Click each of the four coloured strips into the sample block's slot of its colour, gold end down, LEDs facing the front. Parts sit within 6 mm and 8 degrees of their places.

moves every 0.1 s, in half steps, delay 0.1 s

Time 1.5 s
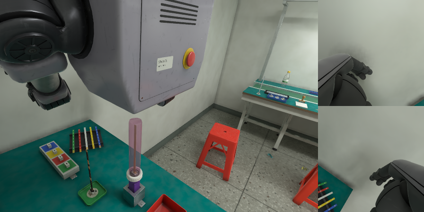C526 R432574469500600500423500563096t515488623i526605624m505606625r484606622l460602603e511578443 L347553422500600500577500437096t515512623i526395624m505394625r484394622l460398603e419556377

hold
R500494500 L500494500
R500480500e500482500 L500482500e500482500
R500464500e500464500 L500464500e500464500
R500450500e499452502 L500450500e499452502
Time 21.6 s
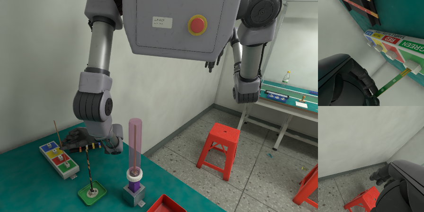C526 R580556504500600500513500599096t515488623i526605624m505606625r484606622l460602603e599561423 L407629397431501427571480432004t514463624i521443625m505444625r488457556l472459550e456559365

hold
L502500499t503482493i499509497m500508496l500501501
L506502494504500507500t504471486i499515494m500514493r500501501
L513506489510500511500t506463480i498519491m500518490
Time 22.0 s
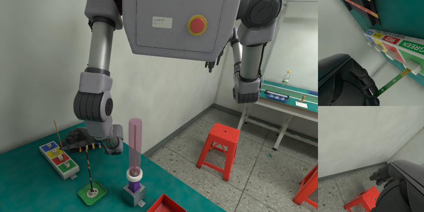C526 R579556504500600500513500599096t515488623i526605624m505606625r484606622l460602603e599561423 L407629397431501427571481432004t515462624i521443625m505444625r488457556l472460551e456559366

L513508489510500511500i498520491r500500499
L508510493507500508500r500499499
L504510499506500504500
L502512499
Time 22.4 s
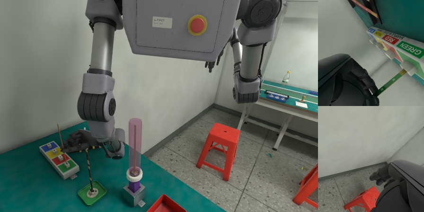C526 R579556504500600500513500599096t515488623i526605624m505606625r484606622l460602603e599561423 L409630395431500428572490431002t515461624i521443625m505444625r488457556l472460551e458560367

L502512499
L502514499
L502512499501500497500
L502510499
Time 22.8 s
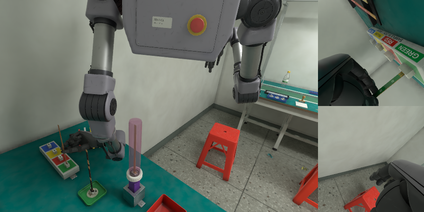C526 R579556504500600500513500599096t515488623i526605624m505606625r484606622l460602603e599561423 L409632395431500428572492431003t512462624i521443625m505444625r488457556l472460551e458561369

L502502499t510464480l500499499
L500496500499500498500
L500494500497500499500
L500492500
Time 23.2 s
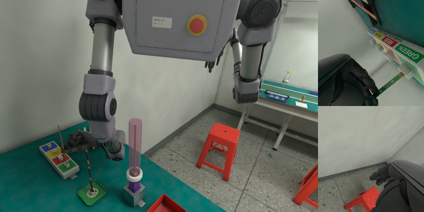C526 R579556504500600500513500599096t515488623i526605624m505606625r484606622l460602603e599561423 L409631395431501428572492431002t513461624i521443625m505444625r488457556l472459550e458561368

hold
hold
hold
Lt503481492i499511495m500510495
Lt499500500i500501500m500501500
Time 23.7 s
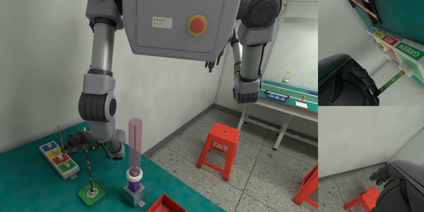C526 R580556504500600500513500599096t515488623i526605624m505606625r484606622l460602603e599561423 L409631395431501428572491431003t515461624i521443625m505444625r488457556l472459550e458561368

Lt500501500i500499500m500499500
hold
Lt500500499i500499500m500499500
Li500499500m500499500
Lt500503500i500496500m500496500
Lt500503500
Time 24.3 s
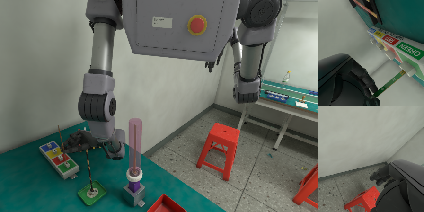C526 R580556504500600500513500599096t515488623i526605624m505606625r484606622l460602603e599561423 L409630395431500428572491431008t515464624i522441626m505442625r488457556l472459550e458560368

Li500498500m500498500
Lm500499500r500502504l500502503
L503500503r500503506l500501504
L508498512t500501501r500503507l500501504
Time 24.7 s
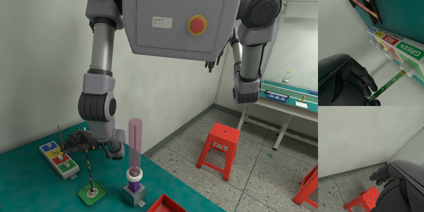C526 R579556504500600500513500599096t515488623i526605624m505606625r484606622l460602603e599561423 L409630395431500428572491431014t515467624i522438626m505439625r488458558l472461552e458560368

L514496525501498496500r500501506l500501505
L518496534501494489500r500500504l500501504
L514496537502488480500l500501504
L509496533503486472500r500500501
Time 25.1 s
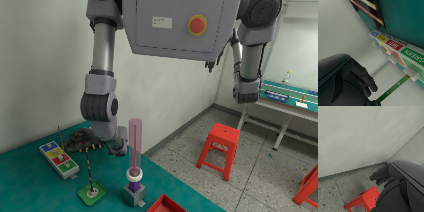C526 R579556504500600500513500599096t515488623i526605624m505606625r484606622l460602603e599561423 L412630399432503426573489432015t515468625i522438626m505439625r489460565l473462557e460561369

L505496528503486465500r500500501
L504498524502490461500
L501498523501494460500
L501498521501498460500
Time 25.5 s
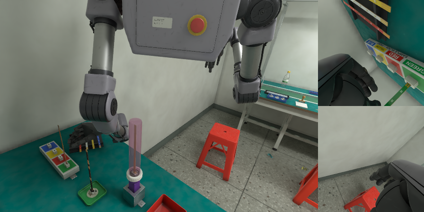C526 R579556504500600500513500599096t515488623i526605624m505606625r484606622l460602603e599561423 L414630405442520421574472439015t515468625i522438626m505439625r489460566l473462559e459560367

L501498521502502461500
L501500521500508462500
L500500519500512462500
L497500518498514463500
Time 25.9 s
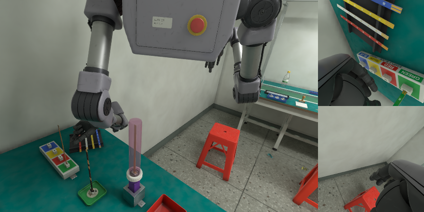C526 R580556504500600500513500599096t515488623i526605624m505606625r484606622l460602603e599561423 L414630410450537422560450437015t515468625i522438626m505439625r489460566l473462559e453558363

L497500516498516463500
L497500518497518465500
L499502515498520467500
L499502515498522467500
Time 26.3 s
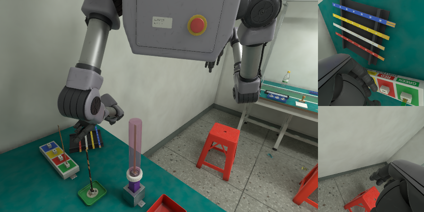C526 R579556504500600500513500599096t515488623i526605624m505606625r484606622l460602603e599561423 L414631413452548427540437433015t515468625i522438626m505439625r489460566l473462559e447555361

L496502514496524470500
L496502514496526470500
L497502516497528472500
L496502514497528472500
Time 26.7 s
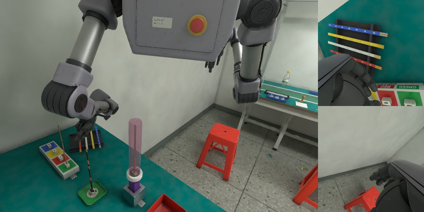C526 R579556504500600500513500599096t515488623i526605624m505606625r484606622l460602603e599561423 L413632417451557434512430430015t515468625i522438626m505439625r489460566l473462559e438552360

L496502514495530472500
L496502512496530474500
L497502509498522480500
L497502505499510490500
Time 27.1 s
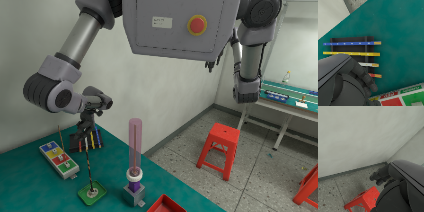C526 R579556504500600500513500599096t515488623i526605624m505606625r484606622l460602603e599561423 L413632420450565443483428433015t515468625i522438626m505439625r489460566l473462559e428548360

L501500502
hold
hold
L497502505499512490500
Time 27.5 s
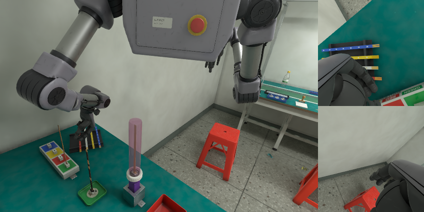C526 R579556504500600500513500599096t515488623i526605624m505606625r484606622l460602603e599561423 L412633421450567445476428434015t515468625i522438626m505439625r489460566l473462559e425547361

L495504510498526480500
L494504513496532476500
L496504514496530476500
L496504514496530476500
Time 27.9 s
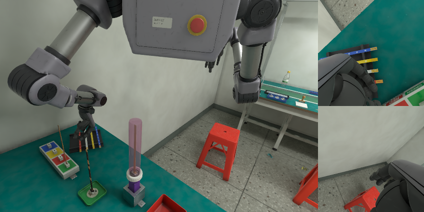C526 R579556504500600500513500599096t515488623i526605624m505606625r484606622l460602603e599561423 L412633423450572451459431441015t515468625i522438626m505439625r489460566l473462559e418544363

L492504515496532474500
L490504516498532473500
L490506516498528473500
L490506516499528471500
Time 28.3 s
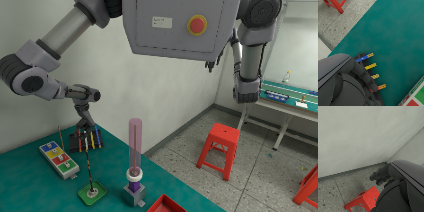C526 R579556504500600500513500599096t515488623i526605624m505606625r484606622l460602603e599561423 L411635426454579461434439455015t515468625i522438626m505439625r489460566l473462559e407539368

L489508518501528470500
L487508519503524470500
L487512519504520467500
L484512522509516463500
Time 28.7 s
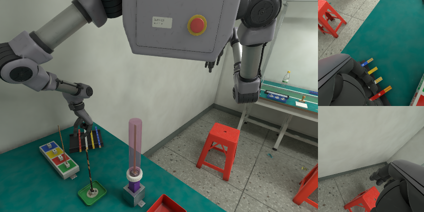C526 R579556504500600500513500599096t515488623i526605624m505606625r484606622l460602603e599561423 L409637430464588469416455470015t515468625i522438626m505439625r489460566l473462559e397534377

L483516525513510462500
L482518523518502465500
L484520522523496467500
L483522518527490472500
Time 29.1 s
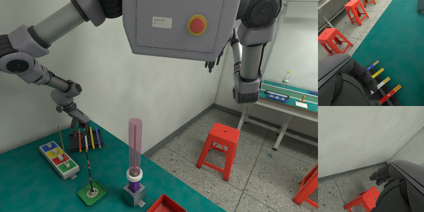C526 R579556504500600500513500599096t515488623i526605624m505606625r484606622l460602603e599561423 L406640436486597480405481474015t515468625i522438626m505439625r489460566l473462559e391531386

L484528516528486476500
L491530511522486484500
L496528508518490490500
L499518503511494494500
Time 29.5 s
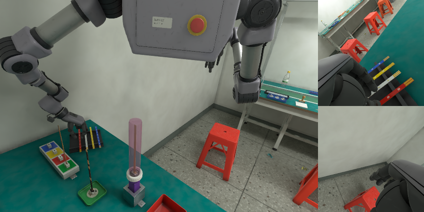C526 R579556504500600500513500599096t515488623i526605624m505606625r484606622l460602603e599561423 L403646440503600498407502465015t515468625i522438626m505439625r489460566l473462559e391533389

L500506500504498499500
hold
hold
hold
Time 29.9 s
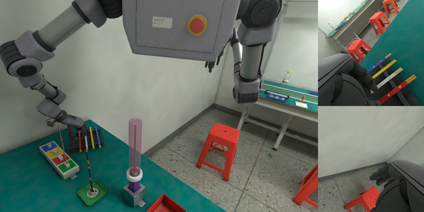C526 R579556504500600500513500599096t515488623i526605624m505606625r484606622l460602603e599561423 L403648440505600502407506462015t515468625i522438626m505439625r489460566l473462559e393535390

L500512500
L500524500
L502528499
L500522500
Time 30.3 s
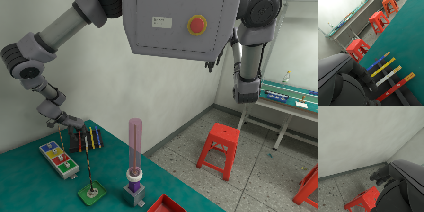C526 R579556504500600500513500599096t515488623i526605624m505606625r484606622l460602603e599561423 L403650440505600502407506463015t515468625i522438626m505439625r489460566l473462559e395538390

L500514500
L500510500
hold
hold
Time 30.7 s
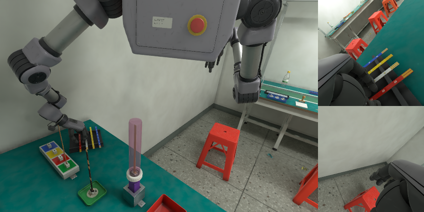C526 R579556504500600500513500599096t515488623i526605624m505606625r484606622l460602603e599561423 L403654440505600502407506463015t515468625i522438626m505439625r489460566l473462559e398542391

hold
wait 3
L501500497
hold
hold
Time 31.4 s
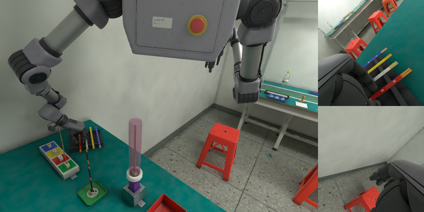C526 R579556504500600500513500599096t515488623i526605624m505606625r484606622l460602603e599561423 L403654440505600502407506463015t515468625i522438626m505439625r489460566l473462559e398542391

hold
hold
L499498503
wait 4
L501502497
hold
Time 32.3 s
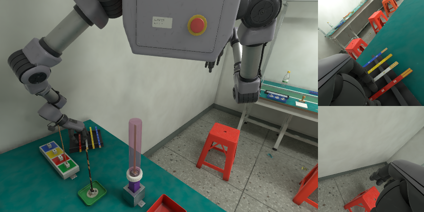C526 R579556504500600500513500599096t515488623i526605624m505606625r484606622l460602603e599561423 L403654440505600502407506463015t515468625i522438626m505439625r489460566l473462559e398542391

hold
hold
hold
L499498503
hold
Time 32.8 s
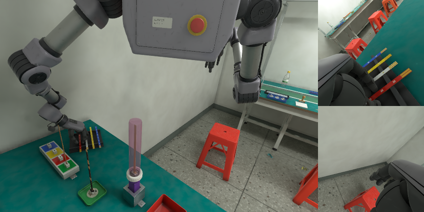C526 R579556504500600500513500599096t515488623i526605624m505606625r484606622l460602603e599561423 L404654440505600502407506463015t515468625i522438626m505439625r489460566l473462559e398542391

hold
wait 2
L501502497
hold
hold
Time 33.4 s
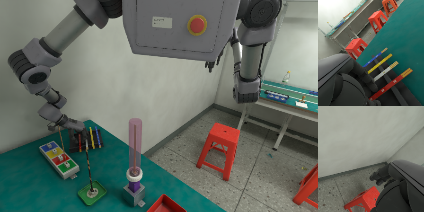C526 R579556504500600500513500599096t515488623i526605624m505606625r484606622l460602603e599561423 L404654440505600502407506463015t515468625i522438626m505439625r489460566l473462559e398542391

hold
Lt500497500i500502500m500502500
Lt500494500i499506500m500505500
hold
Lt500494500i499506500m500505500
